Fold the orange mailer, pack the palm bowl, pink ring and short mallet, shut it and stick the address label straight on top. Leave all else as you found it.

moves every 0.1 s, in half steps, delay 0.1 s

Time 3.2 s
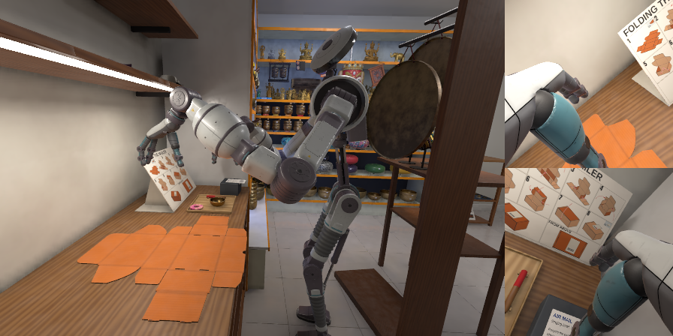C512 R462568602500600500402500522119t521486652i530630654m506630655e555576667 L418545470501600500598499478119t521513652i530370654m506370654e533548427

hold
Lt500502500i500497499m500499500
Lt500510496i500488494m500493496
Lt499519490i500478486m500483489
Lt501524485i500475480m500479486
Lt499521483i500482483m500480484
Lt501513488i500491491m500490490
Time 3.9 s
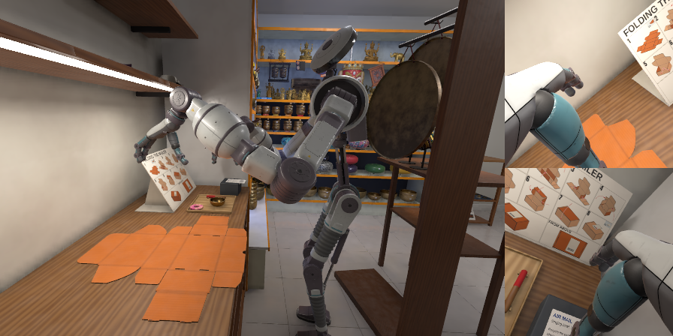C512 R462568602500600500402500522119t521486652i530630654m506630655e555576667 L418545470501600500598499478119t521539637i530345635m506348640e533548427

Lt500506493i500495495m500491491
Lt499502497
Lt500500498
Rt500498500i500503499m500501500 Lt500500499
Rt500490496i500512494m500507496
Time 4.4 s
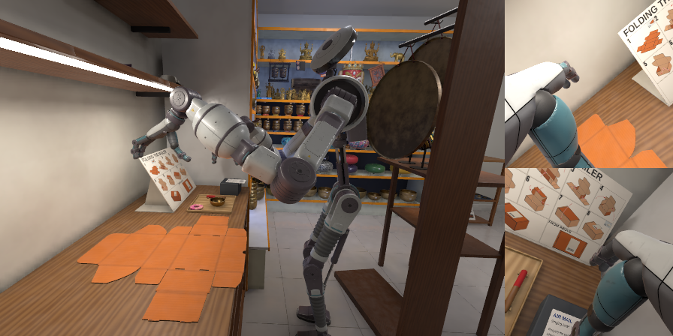C512 R462568602500600500402500522119t521486652i530630653m506630655e555576667 L418545470501600500598499478119t521544630i530340630m506339631e533548427

Rt499481490i500522486m500514491
Rt500476485i500525480m500523483
Rt500479483i500518483m500523482
Rt500487488m500514487
Rt499494493i500505495m500507493
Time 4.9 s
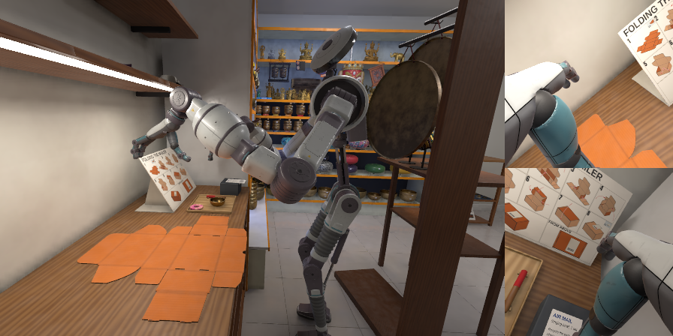C512 R462568602500600500402500522119t521457633i530658633m506658634e555576667 L418545470501600500598499478119t521544630i530340630m506339631e533548427

Rt499498497
Rt501500499
Rt501500499 B500501500
B498503501
B496506502
B495509502
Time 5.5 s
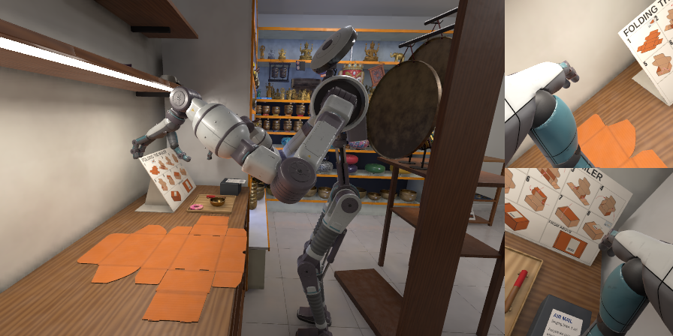C512 R462568601500600499402500522119t521456630i530660630m506660632e555576665 L418545470501600500598499478119t521544630i530340630m506339631e534548426

B493513503
B491516504
B490519505
B489521506
B487524506
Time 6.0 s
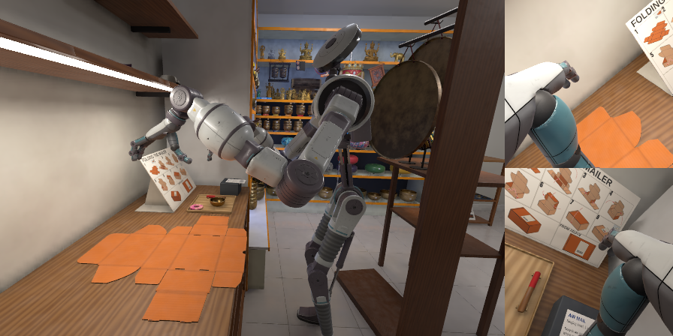C512 R464568591500600500402500520119t521456630i530660630m506660632e556576655 L422545458501600500598499480119t521544630i530340630m506339631e538548415

B485526507
B484529507
B483531508
B482533509
B480534510
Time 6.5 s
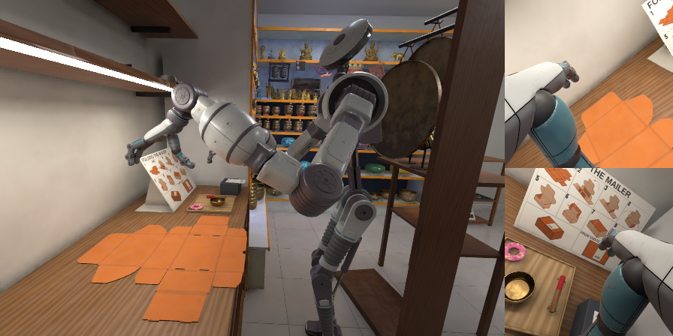C512 R468568571500600500402500518119t521456630i530660630m506660632e559576637 L430545438501600500598499482119t521544630i530340630m506339631e548548397

B479536510
B479538510
B479539510
B478540510
B477541510
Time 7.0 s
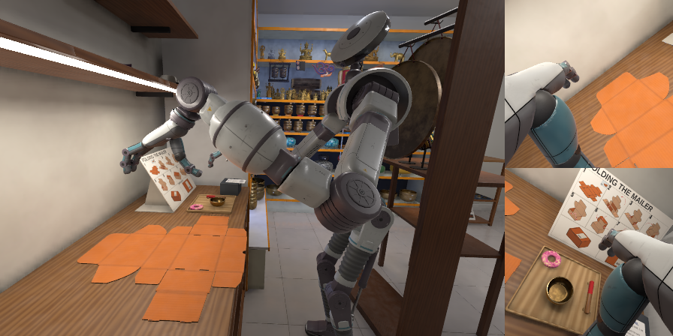C512 R474568544500600500401500514119t521456630i530660630m506660632e563576614 L441545410501600500599499486119t521544630i530340630m506339631e560548373

B477541511
B477541511
B477541511
B477541511
B477540511
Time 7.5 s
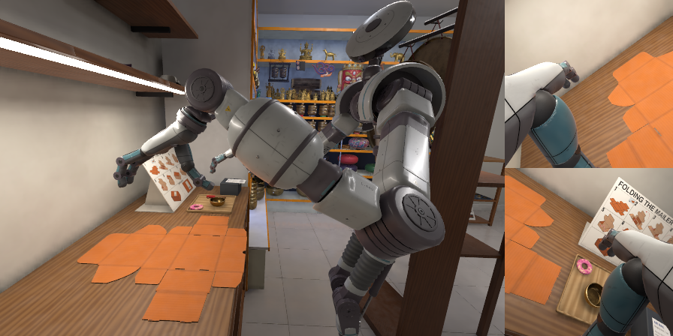C512 R482568516500600500401500510119t521456630i530660630m506660632e568576588 L454545380501600500599499490119t521544630i530340630m506339631e575548348

B478540510
B478539510
B479538510
B480536510
B481534509
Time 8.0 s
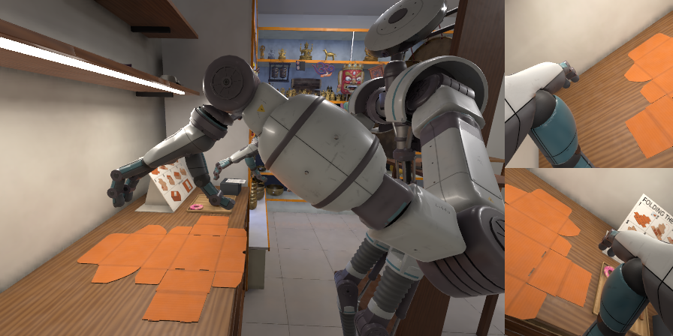C512 R491568489500600500400500507119t521456630i530660630m506660632e574576565 L468545352501600500600499494119t521544630i530340630m506339631e590548325

B482532508
B483530508
B484528507
B486526507
B487523506
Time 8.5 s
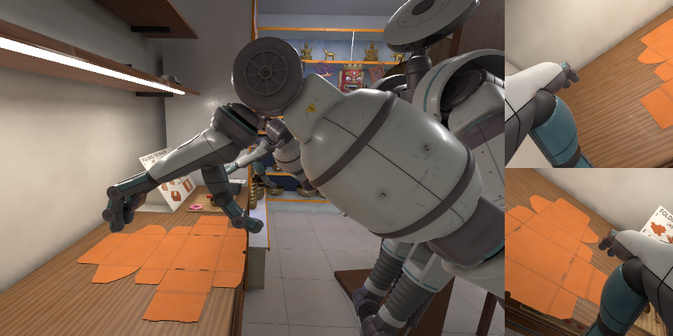C512 R498568468500600500400500504119t521456630i530660630m506660632e579576547 L479545331501600500600499496119t521544630i530340630m506339631e601548308

B489520506
B490518504
B492515504
B494512503
B495508502
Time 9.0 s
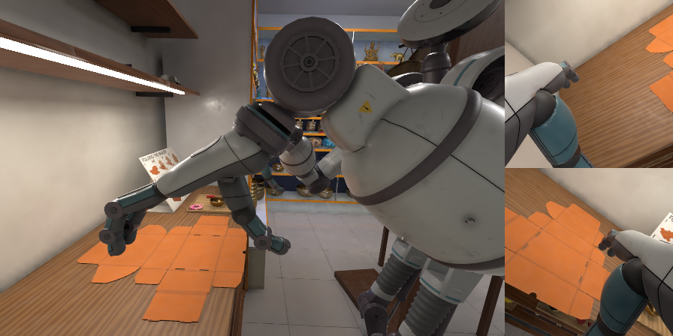C512 R503568455500600500400500502119t521456630i530660630m506660632e582576537 L487545318501600500600499498119t521544630i530340630m506339631e608548298

B497505501
hold
hold
hold
hold
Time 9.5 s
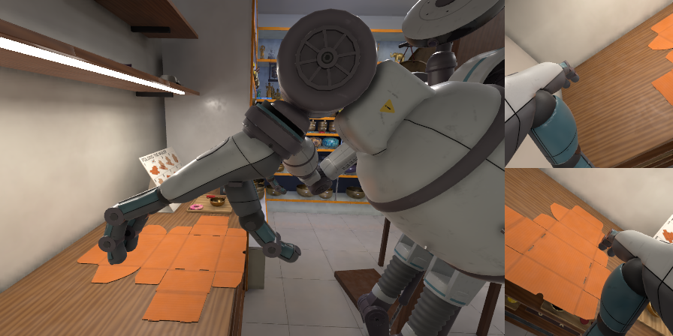C512 R504568454500600500400500502119t521456630i530660630m506660632e582576536 L488545316501600500600499498119t521544630i530340630m506339631e609548297

hold
hold
R480516520500500497500 L486526535500500497500
R459532539500500493500 L472554570500500493500
R446542552500500490500 L461570590499500491500
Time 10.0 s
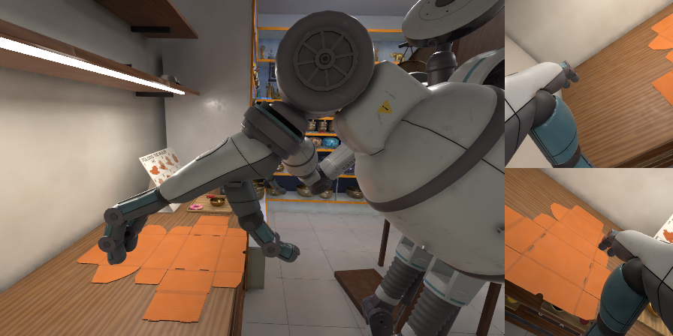C512 R502570456501600500400501502119t521456630i530660630m506660632e583576538 L486548320502600501600498499119t521544630i530340630m506339631e606550300

R445538550499500491500 L460564588499500491500
R446536549500502493500 L463564586500502493500
R450538546500502493500 L465568585500502493500
R450538546500500493500 L465566585500500493500
R451538548500500493500 L466566586500500493500
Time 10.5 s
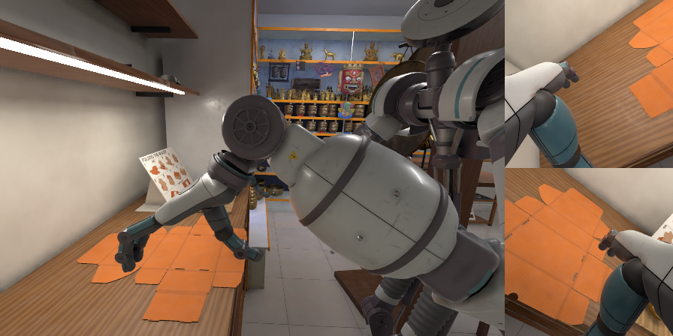C512 R488580468510600500401510502119t521456630i530660630m506660632e583574542 L477566342510599500599490498119t521544630i530340630m506339631e594558312

R449540549500502493500 L465566587500500493500
R449538549500502493500 L463566586500502493500
R448538548500500493500 L463564586500502493500
R450538546501500494500 L465566585501500494500
R451538548499500496500 L465566585501500494500
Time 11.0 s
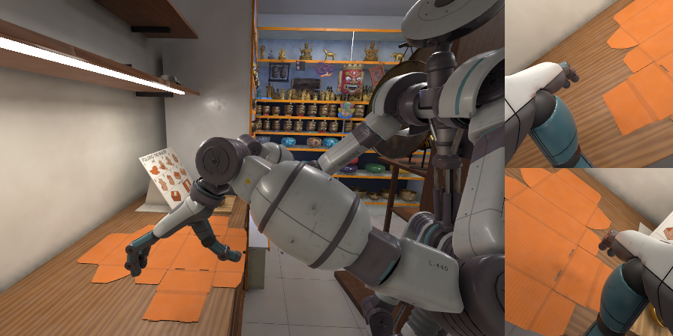C512 R475590481518598500402518502119t521456630i530660630m506660632e580570543 L468583365518598500598482497119t521544630i530340630m506339631e583564328

R451538548500500493500 L467566583500500493500
R454540546500502493500 L469566580500500493500
R460544537501502494500 L472566567499500496500
R476556525500500497500e500498503 L483570545500502497500
R491558514 L495566524
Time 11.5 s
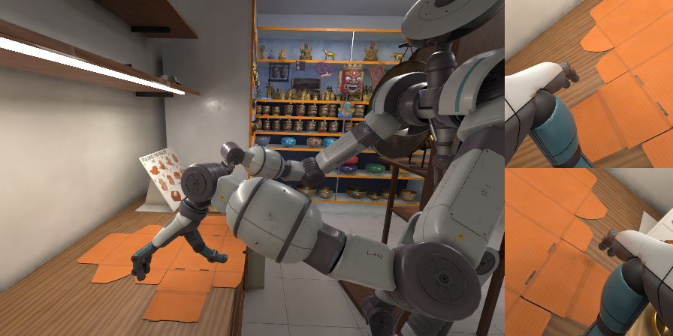C512 R464601492525597500403525503119t521456630i530660630m506660632e576568543 L460601384524597499597475498119t521544630i530340630m506339631e576567343

R502552506 L501556509
R504542499 L504542502
R503530498 L502530499
R500524500 L502524499
R500518500 L500514500
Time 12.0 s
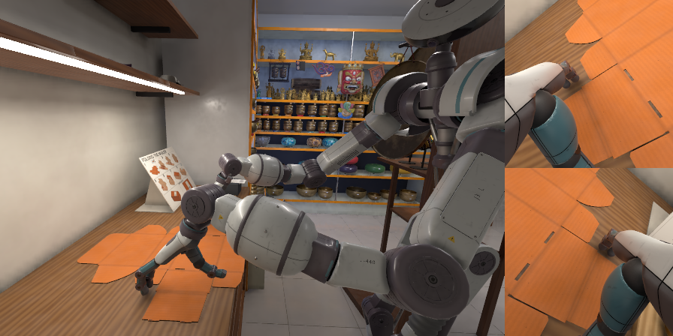C512 R463611493524597500403524503119t521456630i530660630m506659631e579570543 L460612386524597500597476497119t521544630i530340630m506339631e578570345

hold
Rm500502501
R501512502m500502501
hold
Rm500503501
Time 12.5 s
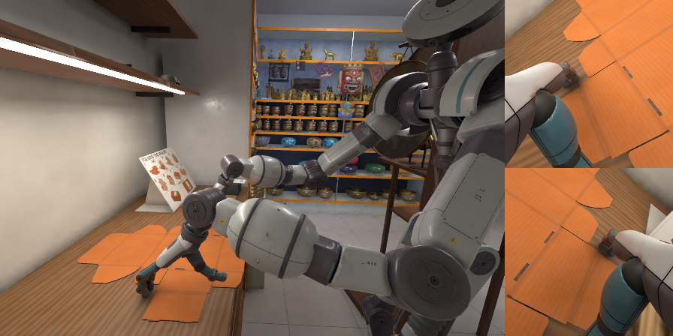C512 R463612493521598500402521503119t521456630i530660630m506659631e580571543 L461614386524597500597476497119t521544630i530340630m506339631e578571345

L496500501
L494500502
Rm500503501
hold
hold
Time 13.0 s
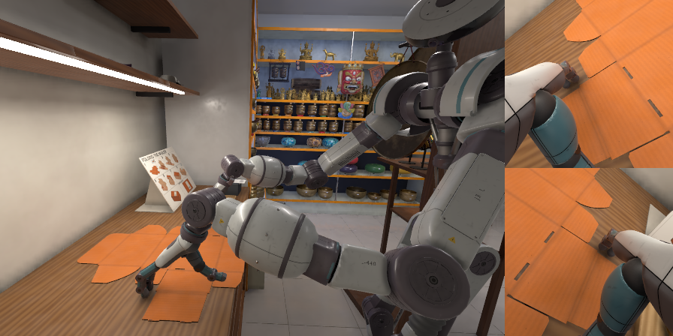C512 R463612493520598500402520503119t521456630i530660630m506660632e580571543 L460613386524597500597476497119t521544630i530340630m506339631e578571346

Rm500503500 L497506500
L497510500
hold
Lm500500501
hold
Rm500501501
R503512500 L500508500
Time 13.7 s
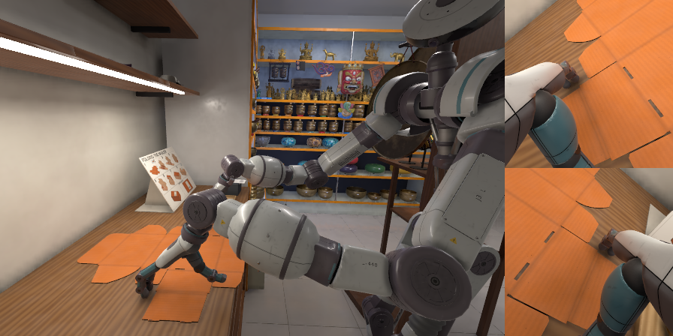C512 R463612493521598500402521503119t521456630i530660630m506662631e580571543 L460614386523597500597477497119t521544630i530340630m506340631e579571345

R519510499m500500501 L517510500
R537508500 L536512499
R553508498m500496503 L553510498499500496500
R562506497m500493504 L562508497m500506504
R565506497i500499501m500492505 L566508496i500501500
